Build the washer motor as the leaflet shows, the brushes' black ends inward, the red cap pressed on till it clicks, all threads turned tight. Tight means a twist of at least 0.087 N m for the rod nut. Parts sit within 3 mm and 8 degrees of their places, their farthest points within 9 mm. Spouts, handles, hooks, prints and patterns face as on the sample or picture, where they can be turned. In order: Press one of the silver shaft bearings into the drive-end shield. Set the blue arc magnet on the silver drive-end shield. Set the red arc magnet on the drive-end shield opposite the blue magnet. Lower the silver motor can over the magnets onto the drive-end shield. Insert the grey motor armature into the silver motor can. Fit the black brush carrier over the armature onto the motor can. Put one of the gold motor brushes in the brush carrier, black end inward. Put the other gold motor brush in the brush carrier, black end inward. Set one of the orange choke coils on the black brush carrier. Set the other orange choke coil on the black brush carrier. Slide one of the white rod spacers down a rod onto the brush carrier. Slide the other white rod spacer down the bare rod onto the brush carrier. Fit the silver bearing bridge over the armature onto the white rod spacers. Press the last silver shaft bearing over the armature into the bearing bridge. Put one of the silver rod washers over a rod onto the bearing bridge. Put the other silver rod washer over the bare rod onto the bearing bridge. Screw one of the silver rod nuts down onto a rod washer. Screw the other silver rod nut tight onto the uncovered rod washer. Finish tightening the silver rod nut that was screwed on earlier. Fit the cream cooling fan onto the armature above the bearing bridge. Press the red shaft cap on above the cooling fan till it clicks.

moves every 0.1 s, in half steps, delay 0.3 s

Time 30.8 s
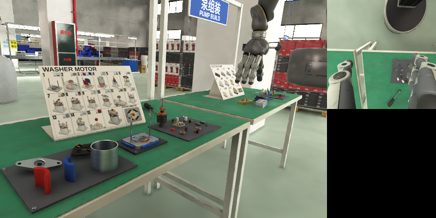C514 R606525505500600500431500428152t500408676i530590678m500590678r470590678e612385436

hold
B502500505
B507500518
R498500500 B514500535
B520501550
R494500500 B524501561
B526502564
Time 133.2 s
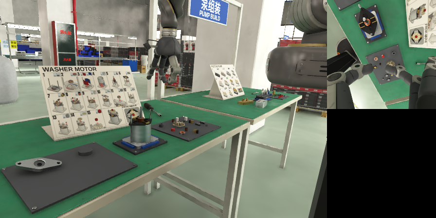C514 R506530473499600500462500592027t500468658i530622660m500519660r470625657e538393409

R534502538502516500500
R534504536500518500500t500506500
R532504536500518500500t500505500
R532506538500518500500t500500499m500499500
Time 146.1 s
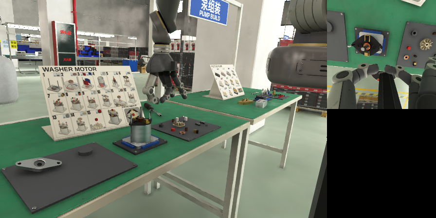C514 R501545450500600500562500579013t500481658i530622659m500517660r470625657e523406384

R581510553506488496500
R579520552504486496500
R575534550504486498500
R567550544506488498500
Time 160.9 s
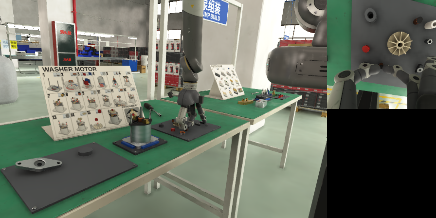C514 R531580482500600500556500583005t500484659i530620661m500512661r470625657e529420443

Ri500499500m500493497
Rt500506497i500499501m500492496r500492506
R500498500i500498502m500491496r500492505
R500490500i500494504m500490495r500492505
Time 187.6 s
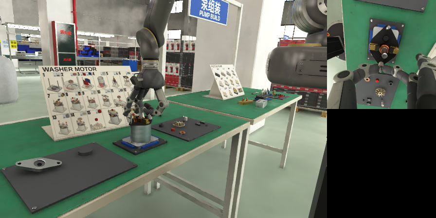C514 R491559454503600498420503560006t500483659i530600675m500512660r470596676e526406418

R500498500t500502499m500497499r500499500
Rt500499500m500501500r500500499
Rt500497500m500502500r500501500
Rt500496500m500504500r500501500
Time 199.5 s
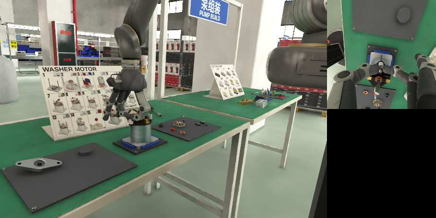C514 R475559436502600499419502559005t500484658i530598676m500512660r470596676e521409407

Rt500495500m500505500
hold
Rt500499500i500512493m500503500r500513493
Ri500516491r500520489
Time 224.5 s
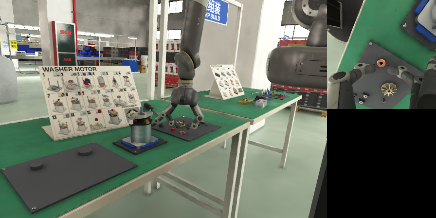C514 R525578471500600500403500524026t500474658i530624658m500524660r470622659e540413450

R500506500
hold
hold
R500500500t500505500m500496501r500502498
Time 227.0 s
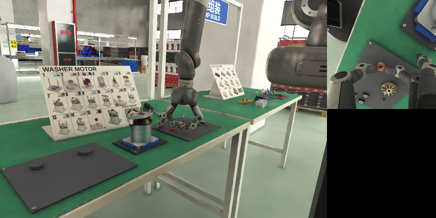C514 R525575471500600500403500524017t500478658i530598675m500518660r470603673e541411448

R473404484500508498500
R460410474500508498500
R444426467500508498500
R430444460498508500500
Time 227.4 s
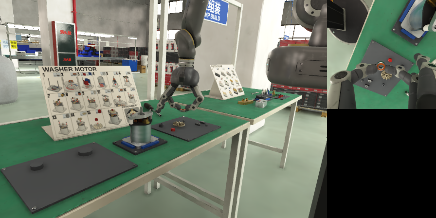C514 R523554470500600500404500529017t500478658i530595676m500518660r470599674e547396435

R419466453498508500500
R415484447500510498500
R413500445500508498500
R413508447500508500500
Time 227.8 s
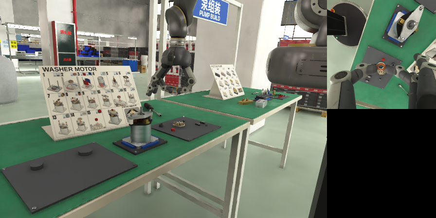C514 R511537463500600500406500534017t500478658i530595677m500518660r470596676e550388420

R423518452500506500500
R436528460500504500500
R460538474498504502500
R481542489
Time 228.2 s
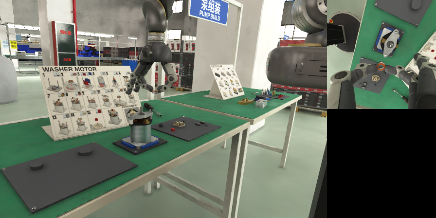C514 R492536451501600500409501541017t500478658i530595677m500518660r470596676e541391412

R496532498
R500518500
R500508500
hold
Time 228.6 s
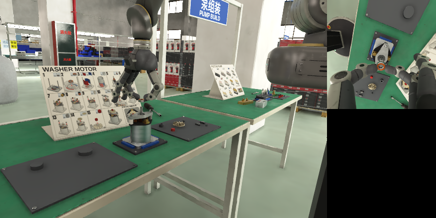C514 R483544445501600499410501543017t500478658i530595677m500518660r470596676e533398411

hold
hold
hold
R502500500
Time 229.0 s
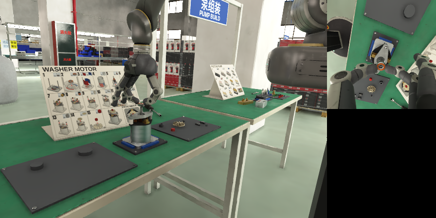C514 R482547445500600499410501543017t500478658i530595677m500518660r470596676e532399412

R504502500
R502506500
R500508500502500498500
R500510500
R500510500500500500500
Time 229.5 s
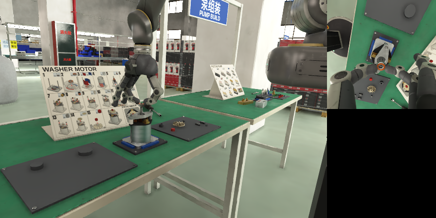C514 R483547445500600499410501543017t500478658i530595677m500518660r470596676e532399412

R502510500
R502510500
R500510500
R500510500
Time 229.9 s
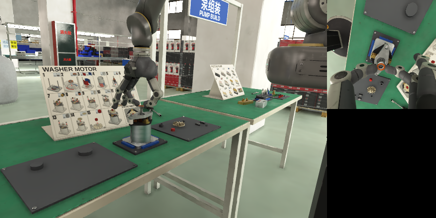C514 R483549445501600500410501543017t500478658i530595677m500518660r470596676e530400412

R500510500
R500510500
R500510500
R500510500
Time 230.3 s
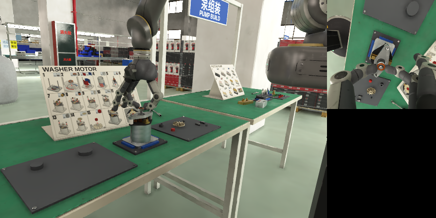C514 R483551445501600500410501543017t500478658i530595677m500518660r470596676e529401413

hold
hold
hold
R500500500t500513493i500503498m500481489r500502499
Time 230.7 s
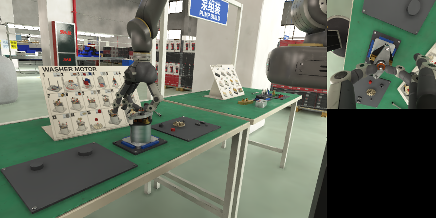C514 R483553445501600500410501543017t500478658i530595677m500518660r470596676e528403413

R500498500t500512493m500482490
Rt500504498i500501500m500493497r500501500
Rt500499500i500498501m500501500r500499500
Rt500497500m500502500
R500498500i500498501m500503500
Ri500505498m500504500r500505498
Rt500499500i500516491r500515492
Ri500520488m500501500r500517490
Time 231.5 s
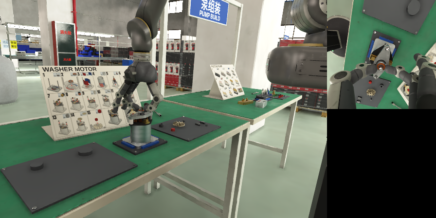C514 R483553445501600500410501543019t500477658i530595676m500519660r470595676e528402413

Ri500520487r500519487
Rt500501500i500515489r500515489
R500498500i500510492r500511492
R500494498498500496500i500506495r500507494
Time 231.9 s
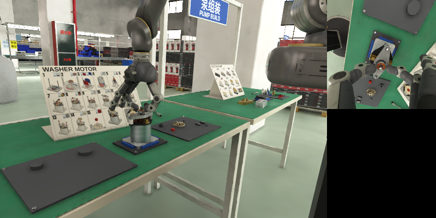C514 R483553445501600500410501543023t500475658i530611668m500522660r470609668e529402413

R500490498496500492500r500504497
R500492500498500492500i500502498
R500496500
hold
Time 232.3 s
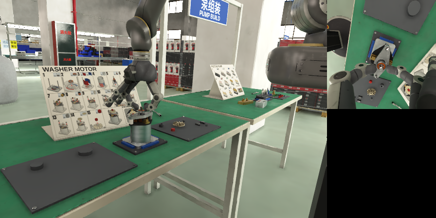C514 R483552445503600499410503543022t500476658i530624658m500522660r470623658e528402413

Rt500504500m500495500
Rt500505500
Rm500495500
R500502500t500501500m500499500
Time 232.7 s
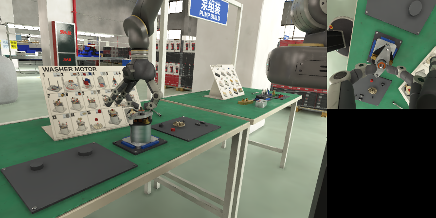C514 R483551445505600498410506543022t500476658i530624657m500522660r470625657e528403412

Rt500503498i500497502m500493496r500499501
Rt500502500i500500501m500499500r500500499
Rt500503498i500498502m500493497r500499501
Rt500508496i500496504m500487494r500496503
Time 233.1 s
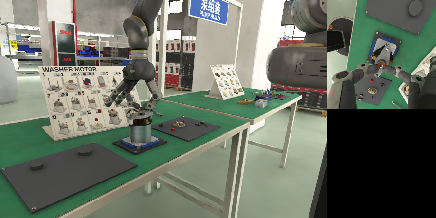C514 R483551445505600498410506543013t500480658i530625657m500517660r470625657e528403412

Rt500500501i500501499m500502501r500504496
Rt500499501r500503497
Rt500498502m500506503
R500506500
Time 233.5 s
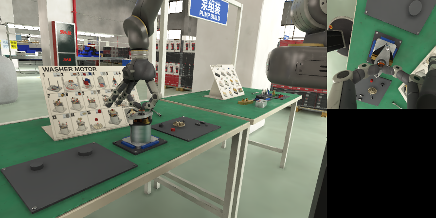C514 R483551445505600498410506543004t500484656i530621660m500511658r470621660e528403412

R500510500m500501501
R500512500m500499500
R502514500
R502518500m500500501
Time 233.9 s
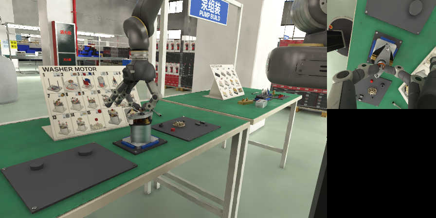C514 R483552445505600498410506543011t500482658i530624657m500516660r470624657e527403412

R502522500t500500501
R502526500t500501500i500499501m500499500r500499501
R502528500t500503499i500495504m500494498r500494505
R502530500t500506498i500493506m500489496r500493506
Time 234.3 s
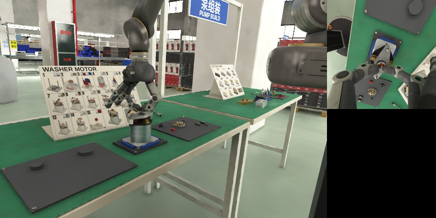C514 R483553445505600498410505543009t500482656i530625657m500514658r470624657e527404413

R502530500t500509497i500492506m500485494r500492506
R502532500t500510497i500492506m500484494r500492506
R504534498i500492506r500492506
Rt500510498i500492505m500483494r500492505
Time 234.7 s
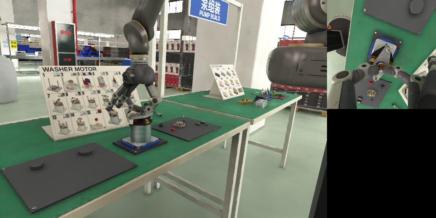C514 R483555445505600498410505543005t500484654i530620661m500512655r470619661e526405413

R504530500498500498500t500511497i500492505m500482493r500492505
R504528500i500492505r500492505
Ri500492505r500492505
Ri500492504r500492505
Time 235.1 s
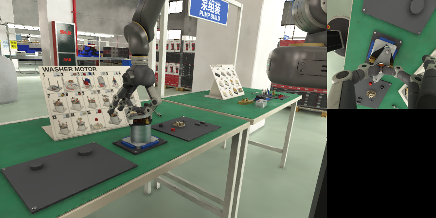C514 R482556445504600498410504543005t500484653i530610668m500513655r470610668e525406414

R504530500i500492504r500492504
R504532500i500493504
R504536500
Ri500497502r500497501
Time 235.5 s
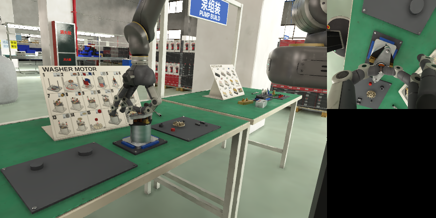C514 R482556445504600498410504544005t500484653i530601673m500513655r470601674e525406414

R504536500t500512497m500481493
Rt500513496m500480492
hold
Rt500514496m500479492
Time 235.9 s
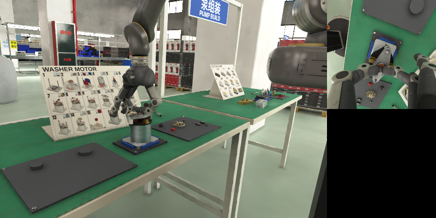C514 R482556445504600498410504544005t500484653i530595676m500512654r470595676e525406414

hold
R504538500
R504540500
R504540500
R504542498
hold
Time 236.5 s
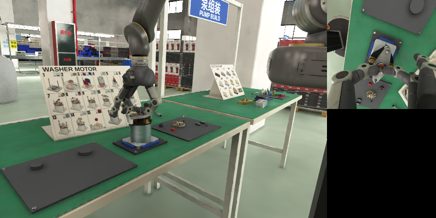C514 R482556445504600498410504544005t500484653i530595676m500512654r470594676e525406414

hold
R506520500
R506500500t500510497m500484494
R504498500t500503498m500494497
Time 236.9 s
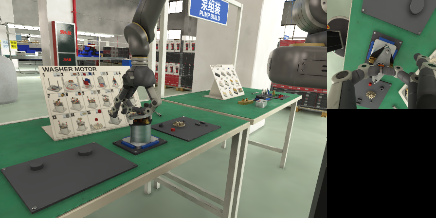C514 R482557445504600498410504544005t500484653i530595676m500513654r470594676e525407414

R504500500t500499498m500500498
Rt500497499m500501498
Rt500497498m500501498
Rt500498499m500501499
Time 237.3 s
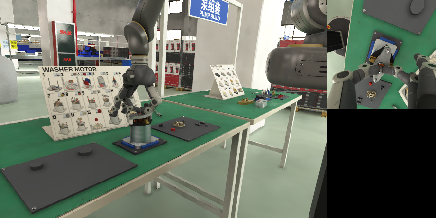C514 R483556445505600498410505543005t500484655i530595676m500513657r470594676e526406414

hold
hold
hold
hold
R500498500
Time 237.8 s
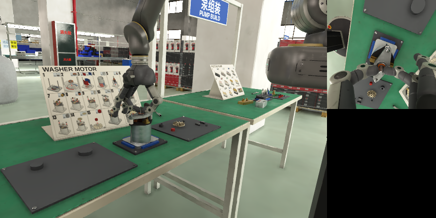C514 R483556445505600498410506543010t500481653i530595676m500515655r470594676e526406414

R500490500
R500476500
R500456500
R504440502500502500500t500498505i500530481m500506506r500530481e529466478
R519430517500512500500t500500504i500528482m500502504r500529482
R540430536500524500500t500499504i500525483m500503504r500525483
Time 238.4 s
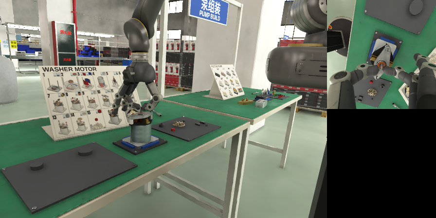C514 R483552445505600498410506543010t500481653i530595676m500515655r470594676e527404413

R559446557500530500500
R572466568500534500500t500499501
R576480570500536500500m500500501
R576486570500536500500r500501499
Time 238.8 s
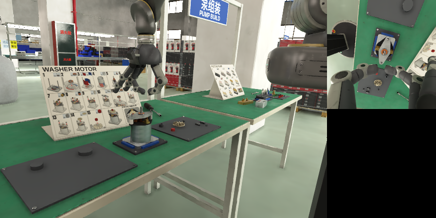C514 R489537450504600498416504554014t500480657i530623658m500518659r470622659e536395411

R574492568502536500500
R572496566502536500500
R570498564500536500500
R570500566502536500500
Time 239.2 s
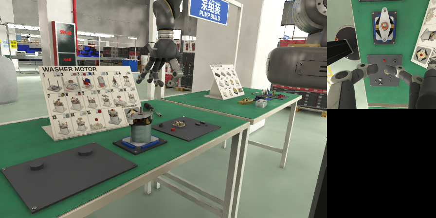C514 R506532466502600497434504575015t500479658i530625657m500518660r470624657e544390416

R570504564502536500500
R570506562502536500500
R568512562502536500500
R566518562502536500500
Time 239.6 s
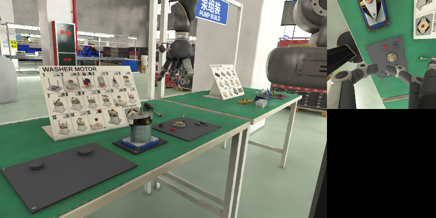C514 R521532480501600497457503590015t500479658i530625657m500518660r470625657e549389422

R564528560502536500500
R563538558502536500500
R561550555502536500500
R555562551502536500500
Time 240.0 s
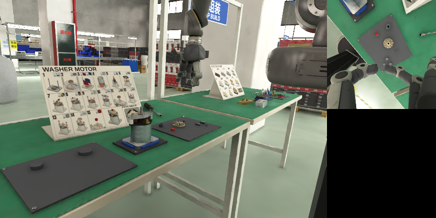C514 R536535494500600498484502599015t500479658i530625657m500518660r470625657e550392430

R547576543502536500500e481556561
R538586536504536500500
R527588524504532500500
R517584515502526500500
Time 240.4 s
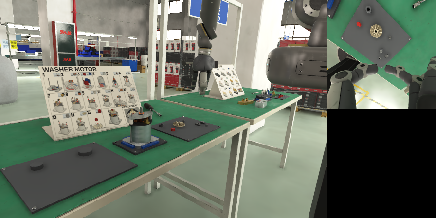C514 R549548506500600498512502599015t500479658i530625657m500518660r470625657e549400443

R508572508502522500500
R502556504502516500500
R502536500502510500500
R500522500502506500500
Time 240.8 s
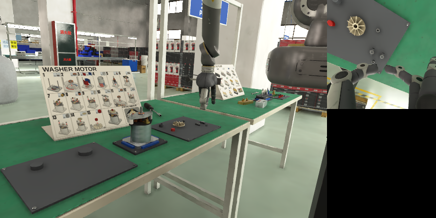C514 R555567511500600499534501594015t500479658i530625657m500518660r470625657e545414456

hold
R500502498
hold
hold
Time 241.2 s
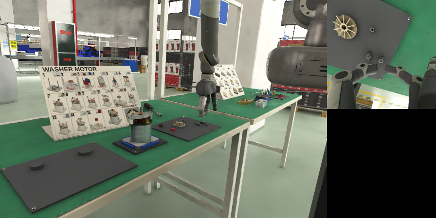C514 R555574511500600500542500591015t500479658i530625657m500518660r470625657e544421460

R500508500
R498516500
R498522500
R498524500
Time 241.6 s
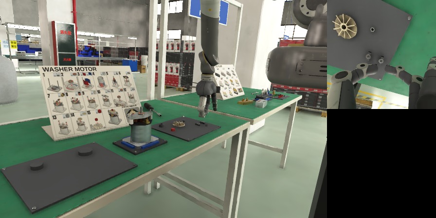C514 R555574511500600500541500591015t500479658i530625657m500518660r470625657e544421460

R500524500
R500520500
R500512500
R500506500
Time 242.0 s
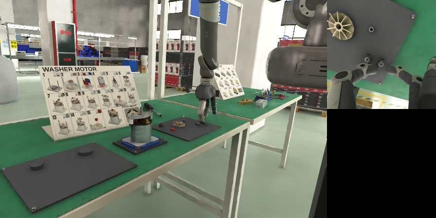C514 R554579511500600500541500591015t500479658i530625657m500518660r470625657e544424462

hold
hold
Rt500504500m500496500
R500502500t500505500m500495500
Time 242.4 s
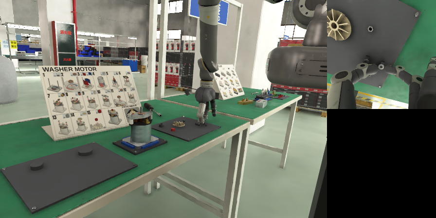C514 R554582511500600500541500591015t500479658i530625657m500518660r470625657e544426464

Rm500495500
Rt500504500m500495500
Rt500500499m500498499
Rt500502498i500498502m500495497r500496503
Ri500495504r500493506
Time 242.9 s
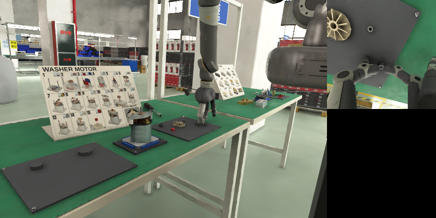C514 R554582511500600500541500591008t500483658i530625657m500514660r470625657e544427464

Rt500503498i500494505m500496498r500493506
Ri500495504r500494505
Rt500504498i500493505m500495498r500492506
Ri500492506m500494498r500492506
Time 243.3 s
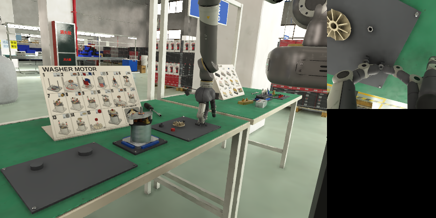C514 R554582511500600500541500591007t500483657i530621660m500513659r470620660e544426464

Rt500505498i500492506m500493497r500492505
R502494500i500492505r500492505
R502484500t500506497i500492505m500492496r500492505
R500464500t500507496i500493505m500491495r500492505
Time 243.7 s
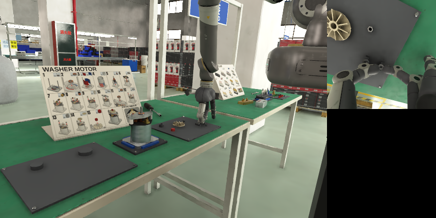C514 R554582511500600500541500591007t500483658i530614666m500513660r470612667e544426464

R498446498500496502500t500504498i500493504m500495498r500493504
R496428496500486500500i500497502m500496499r500497501
R492414492500478500500t500503499i500501499m500497499
R483406485498474500500i500501499m500496498r500501499
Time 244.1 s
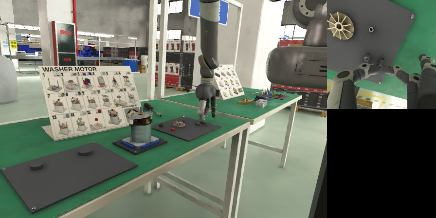C514 R554576511500600500541500591005t500484658i530605671m500512659r470603673e544423462

R475406477498470500500i500501499r500502499
R464414468498468498500t500503498r500503498
R452422459498468498500i500502498r500505498
R441436449498466498500i500504498r500505497
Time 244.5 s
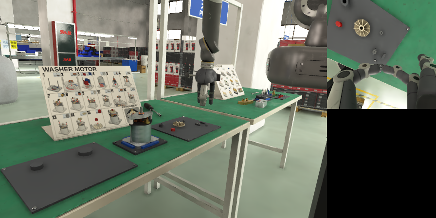C514 R552557509499600500525500597005t500484658i530603672m500512660r470601673e546410452

R435450442498464500500i500505497r500505497
R430464438498464500500i500505497r500504498
R428474434498466498500r500504498
R426486434498466498500r500502499
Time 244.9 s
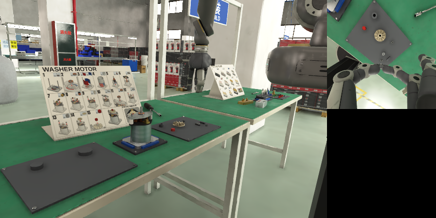C514 R541541499500600500500500600005t500484658i530606671m500512660r470606671e548397438

R426494434498464500500i500499501r500498501
R426498434498464500500i500496503r500497502
R424502432498466500500i500495503r500496502
R424506432498466500500r500496502
